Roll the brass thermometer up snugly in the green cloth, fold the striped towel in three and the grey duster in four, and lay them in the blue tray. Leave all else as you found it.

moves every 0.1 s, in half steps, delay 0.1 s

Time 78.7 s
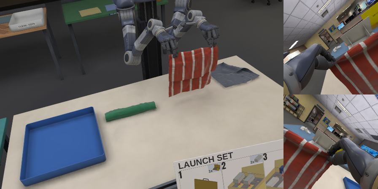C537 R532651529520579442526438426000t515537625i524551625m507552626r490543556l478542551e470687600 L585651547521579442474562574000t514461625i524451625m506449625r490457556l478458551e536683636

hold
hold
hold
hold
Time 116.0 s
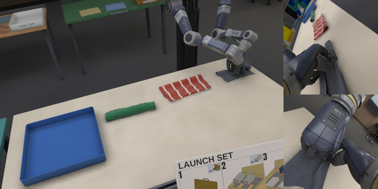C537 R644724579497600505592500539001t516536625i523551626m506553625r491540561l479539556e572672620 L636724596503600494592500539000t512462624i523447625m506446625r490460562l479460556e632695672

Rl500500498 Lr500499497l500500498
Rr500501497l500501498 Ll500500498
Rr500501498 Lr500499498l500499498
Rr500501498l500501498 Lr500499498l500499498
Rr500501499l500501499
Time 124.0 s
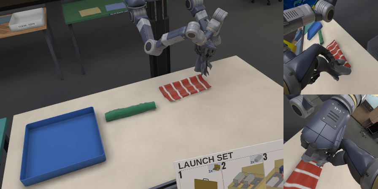C537 R580679563498600506595501530000t515537625i523551626m506553625r490543556l478542551e506666588 L575679581502600494596500529000t512461624i523447625m506446625r490457556l478458551e610686637

B507432500
B507431500
B507429500
B507428500
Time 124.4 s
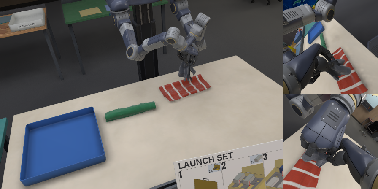C537 R552679551498600506595501530000t515537625i523551626m506553625r490543556l478542551e478666576 L546679569502600494596500529000t512461624i523447625m506446625r490457556l478458551e582686625

B507427500
B507427500
B507426500
B507426500
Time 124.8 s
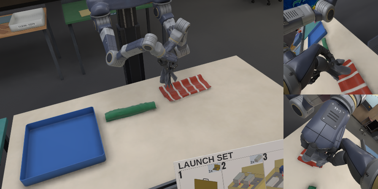C537 R522679538498600506595501530000t515537625i523551626m506553625r490543556l478542551e448666563 L516679557502600494596500529000t512461624i523447625m506446625r490457556l478458551e552686612

B507426500
B507427500
B507427500
B507428500
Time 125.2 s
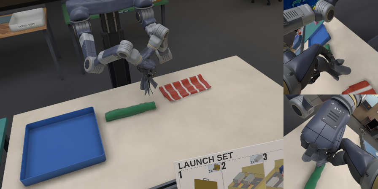C537 R492679525498600506595501530000t515537625i523551626m506553625r490543556l478542551e418666550 L486679544502600494596500529000t512461624i523447625m506446625r490457556l478458551e522686599

B507429500
B507431500
B507432500
B506434500
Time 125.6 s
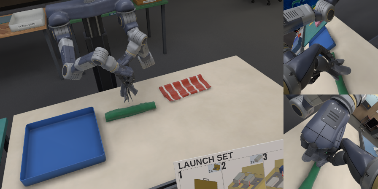C537 R463679513498600506595501530000t515537625i523551626m506553625r490543556l478542551e389666538 L457679531502600494596500529000t512461624i523447625m506446625r490457556l478458551e493686587

B506436500
B506439500
B506441500
R501500501500502500500 B506443500
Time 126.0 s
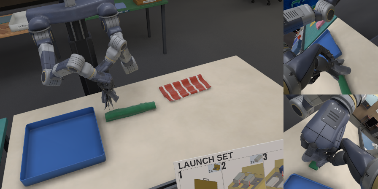C537 R437679502498600506595500530000t515537625i523551626m506553625r490543556l478542551e362666527 L431679520502600494596500529000t512461624i523447625m506446625r490457556l478458551e466686576

B505446500
B505450500
B505453500
B504456500
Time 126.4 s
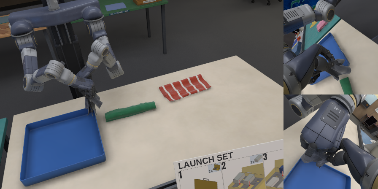C537 R415679492498600506596500529000t515537625i523551626m506553625r490543556l478542551e340666517 L409679511502600494596500529000t512461624i523447625m506446625r490457556l478458551e444686566

B504460500
R500498503 B504464500
B503467500
B502471500
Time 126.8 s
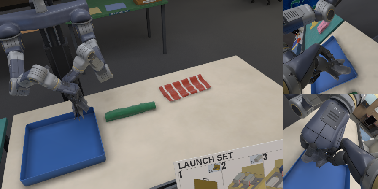C537 R399679486498600506596500529000t515537625i523551626m506553625r490543556l478542551e323666510 L393679504502600494596500529000t512461624i523447625m506446625r490457556l478458551e428686559

B502475500
B502479500
B502483500
B502488500
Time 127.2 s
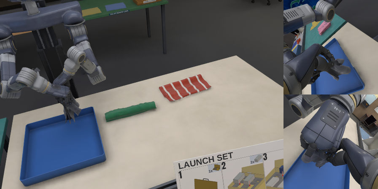C537 R389679482498600506596500529000t515537625i523551626m506553625r490543556l478542551e313666506 L383679500502600494596500529000t512461624i523447625m506446625r490457556l478458551e417686555

B501492500
hold
hold
hold
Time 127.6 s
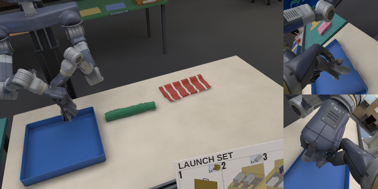C537 R387679480498600506596500529000t515537625i523551626m506553625r490543556l478542551e309666504 L381679499502600494596500529000t512461624i523447625m506446625r490457556l478458551e413686553

hold
hold
hold
hold
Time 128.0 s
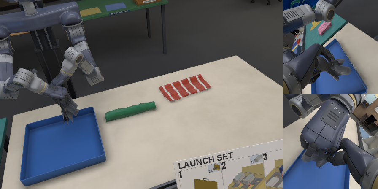C537 R387679480498600506596501529000t515537625i523551626m506553625r490543556l478542551e309666504 L381679499502600494596500529000t512461624i523447625m506446625r490457556l478458551e413686553

hold
hold
hold
hold
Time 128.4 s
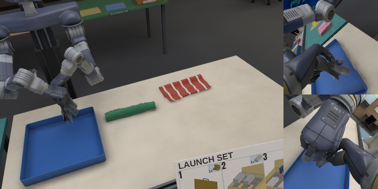C537 R387679481498600506596501529000t515537625i523551626m506553625r490543556l478542551e309666504 L381679499502600494596500529000t512461624i523447625m506446625r490457556l478458551e413686553

R504524502503500486500 L504524502503500486500e518496505
R513550502508498471500 L513550502508500471500e535490511
R514560501511498465500 L514558501511498465500e539486510
R509558498511498465500 L508556500510498466500e537482504
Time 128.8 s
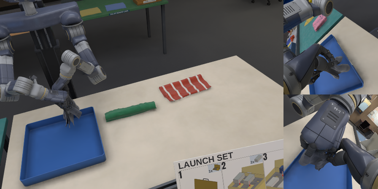C537 R389686481512599510594486530000t515537625i523551626m506553625r490543556l478542551e307672507 L384686499516599498595485529000t512461624i523447625m506446625r490457556l478458551e417686554

R486554494508500471500 L489554494508498471500e527476494
R462546489508500476500 L462546486507500478500e515470478
R433536477505500485500 L432536479505500485500e493468463
R412534472502500490500 L412532475503500492500e466478458
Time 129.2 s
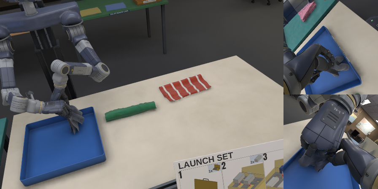C537 R386697479531594517589465528000t516537625i523551626m506553625r490543556l478542551e302683514 L380697497535593505589465528000t512461624i523447625m506446625r490457556l478458551e423680553

R406540472502500493500 L408540473500500494500e452490463
R413552477503498494500 L412552475500500494500
R429564479502498496500 L426564478
R443572482502500496500 L441572483500500497500
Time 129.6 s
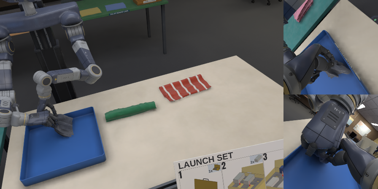C537 R366707472537591518587460528000t516537625i523552626m506553625r490543556l478542551e292689517 L361707491541591507587459528000t512461624i523447625m506446625r490457556l478458551e414677544

R461564490 L458566490500500497500
R475550496 L473550495
R489526500500500500500 L489526500
hold
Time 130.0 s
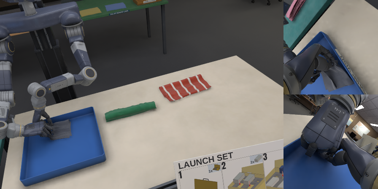C537 R358720470538590519586458527000t516537625i523551626m506553625r490543556l478542551e289691520 L353720488542590507586457527000t512461624i523447625m506446625r490457556l478458551e406679543

R501498501499500501500
hold
hold
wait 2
R503498503
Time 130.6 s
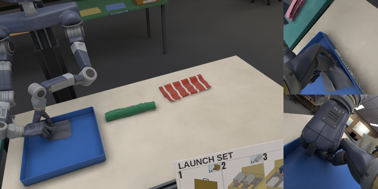C537 R358721470538591519586458527000t516537625i523551626m506553625r490543556l478542551e289691520 L352721488542591507587458528000t512461624i523447625m506446625r490457556l478458551e406680544

hold
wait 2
R499498501t501514495i499493497m500495497r500500501l500500501 Lt504486495i499504498m500507497r500500501l500501501
R497496500t500504498i500503500m501504500r500498503l501499503 L499496501t503497498i500496500m500498499r500502503l501502503
R497496500t499492499i500512500m501512500r500499505l501498507 L497496500t503509500i501488501m500489500r500501505l501502506
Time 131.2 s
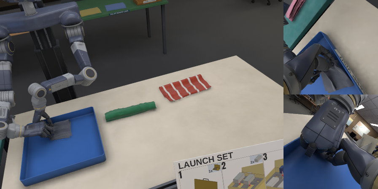C537 R358720470538591519587458528000t516537625i524551626m506553625r490543556l478542551e289691520 L353721488542591507587458528000t513461624i523447625m506446625r490457556l478458551e406680544

R497496500t499488500i500511499m500515500r500498505l500498504 L496496501t502514500i501486501m500486500r500502505l501502507
R496494501t499486500i500514499m500513500r500499504 L496496501t501516500i500488500m500487500r500501504
R496494501t500492501m500506501r500500502l500500502 L496494501t500508500i500494500m500494500r500500502
R485498498497500511500t500497500i500505500r500500502l501501503 L485496498497500511500i500498500r500500502l500500502
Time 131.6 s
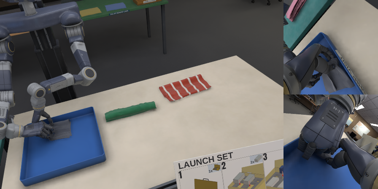C537 R358720469538591519587458527022t515528624i524563625m506567625r490541562l478539556e289691520 L352720488542591507587458528024t515472624i524433625m506433625r490459562l478461558e405679543

R473498495492500524500r500500502l501500502 L472498493492500524500r500500502
R472492493490500531500t500501500r500500502l501500502 L472496493490500531500i500501500r500500502
R475484493489500532500r500500502 L478484493489500532500r500500502
R487458498489500532500 L489458497489500532500l501500500
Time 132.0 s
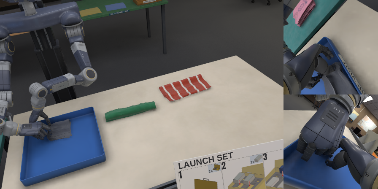C537 R352719468524596514592473529028t515525624i524568625m506569626r490541564l479540559e287689518 L346719487528596503592472529029t515475624i524431625m506431625r490459564l478461560e406682546

R500436503490500531500 L503436503489498532500r500501501
R500438503492508527500 L522438509492492527500e530512527
R490452498492516518500 L540454517498484518500
R479470495494524508500 L557472521501476510500
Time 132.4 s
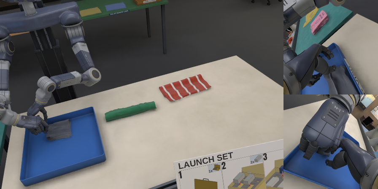C537 R350709467502600507596496528028t515525625i524568625m506569626r490541565l479539559e287685514 L346709486506600495594496533029t515475624i524432625m506431625r490460566l479461560e410686551

R472484493496530501500 L567484525504470504500
R471488492496532498500 L571488527504468502500
R472488490496532498500e477514516 L571490527504466502500
R473488492496532501500 L568490524504468502500
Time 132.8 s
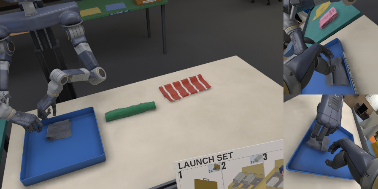C537 R344704465500600502600500507028t515525625i524568625m506569626r490541565l479539559e284687516 L360704491501600497585501552029t515475624i524432625m506431625r490460566l479461560e416691561

R476490495496528501500 L560490521504474502500
R486494497497516500500 L536494513503484500500
L511498506
hold
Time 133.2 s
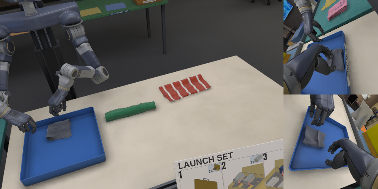C537 R339702463500600500599500487028t515525625i524568625m506569626r490541565l479539559e280690520 L372702495499600500574501568029t515475624i524432625m506431625r490460566l479461560e418695569

R499500501500500500500
R500498506500502500500t500496500i500504501m500504500 L500500503500498500500t500505500i500495500m500495500
R501498516500514500500t500492500i500508501m500508500 L508498509500486500500t500507500i500492500m500492500
R500498527500524500500i500508500 L514498515500472500500t500507500m500493500
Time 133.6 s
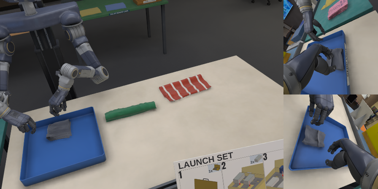C537 R339702463500600500599500486029t515525625i524569625m506569626r490541565l479539559e280690520 L372702495500600500573500568030t515476624i524431625m506430625r490460566l479461560e417695569

R499498534500530500500 L515498519500466500500
R497498532500532500500 L516498520499466499500
R499500531500532500500 L516500518499466499500
R499500531500532500500 L516500518500466500500
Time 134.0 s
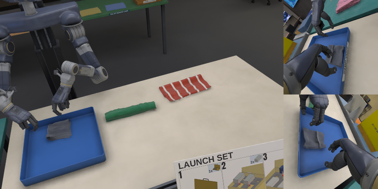C537 R339702469500600500594500466044t515518625i524576625m506576626r490541565l479539559e280696527 L375702499500600500555500584044t515482624i524424625m506424625r490460566l479461560e415699575

R499500531500530500500 L516500518500466500500
R500498533500530500500 L516500518500466500500e492508518
R499498534500530500500 L516500518500468500500e492508515
R499500534500530500500 L516498518500468500500e487508515
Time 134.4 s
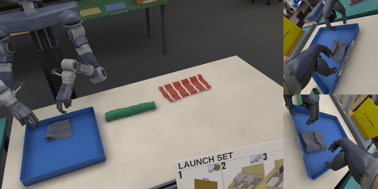C537 R339702476501600500583499444044t515518625i524577625m506577626r490541565l479539559e281701535 L379702502500600499531501595044t515483624i524424625m506423625r490460566l479461560e412702580

R500500533500532500500 L515498519501466499500
R499500531501532501500 L515500519501466499500
R499500531501530501500 L516500518500466500500
R499498531499530501500 L516500518500466500500
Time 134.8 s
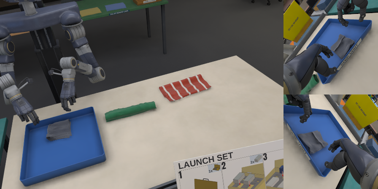C537 R339702483501600500567500426044t515518625i524577625m506577626r490541565l479539559e283704543 L383702506500600500506500600044t515483624i524424625m506423625r490460566l479461560e408704584

R497498532499532501500 L516500518500466500500
R499500534500532500500 L516498518500466500500
R500500533500530500500 L515498519501466499500
R499498528500528500500 L513500518501470499500
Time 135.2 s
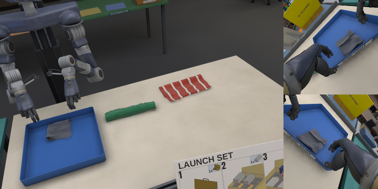C537 R338702489500600500547500412044t515518625i524577625m506577626r490541565l479539559e285706549 L387702510499600500479500598044t515483624i524424625m506423625r490460566l479461560e405705586

R498500518500518500500 L509500510500482500500
hold
hold
hold
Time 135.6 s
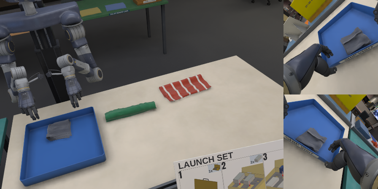C537 R338702493501600499534499406044t515518625i524577625m506577626r490541565l479539559e286707551 L389702512500600500465500594044t515483624i524424625m506423625r490460566l479461560e404706587

hold
hold
R500500503
R500500503501500501500
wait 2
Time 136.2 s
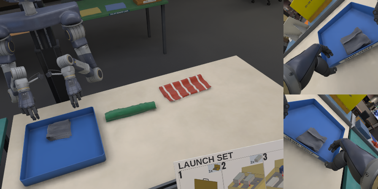C537 R338702493500600500535500406044t515518625i524577625m506577626r490541565l479539559e286706551 L389702512500600500465500594044t515483624i524424625m506423625r490460566l479461560e404706586

hold
B500503500
B499508500
B499515500
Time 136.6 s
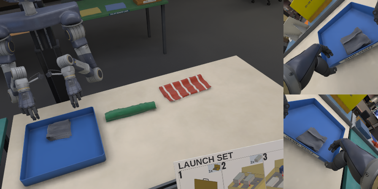C537 R338702493500600500535500406044t515518625i524577625m506577626r490541565l479539559e286706551 L389702512500600500465500594044t515483624i524424625m506423625r490460566l479461560e404706587

B499521500
B499526500
B498531500
B498536500
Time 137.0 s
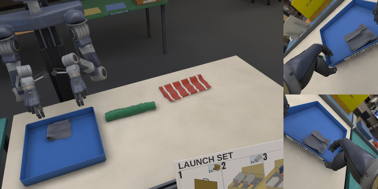C537 R346702496500600500535500406044t515518625i524577625m506577626r490541565l479539559e294706554 L397702515500600500466500594044t515483624i524424625m506423625r490460566l479461560e412706590

B498541500
B497546500
B497551500
B497555500
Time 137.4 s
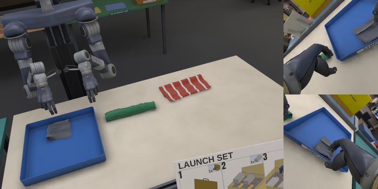C537 R363702503500600500535500406044t515518625i524577625m506577626r490541565l479539559e311706560 L413702521500600500466500594044t515483624i524424625m506423625r490460566l479461560e429705596

B497558500
B496561500
B496564500
B496567500
